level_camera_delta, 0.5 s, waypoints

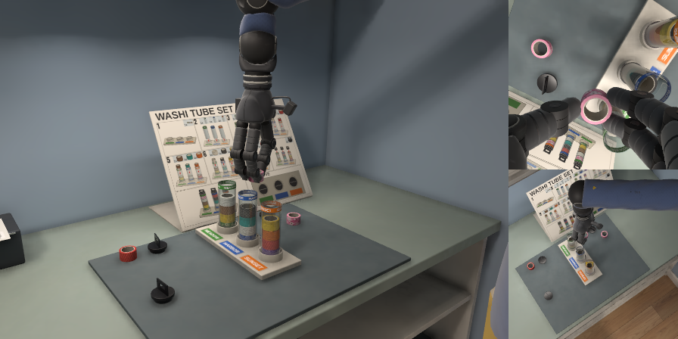R 7 280 912, -1 100 0, -47 0 -88, 23, tips 0 -23 176, 15 23 178, -15 21 178. Base. Camera 442, 0 29 96, 100 -1 0

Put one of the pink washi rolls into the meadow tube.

R437498494500500499485t500509497i500492498m500494498 B500500500
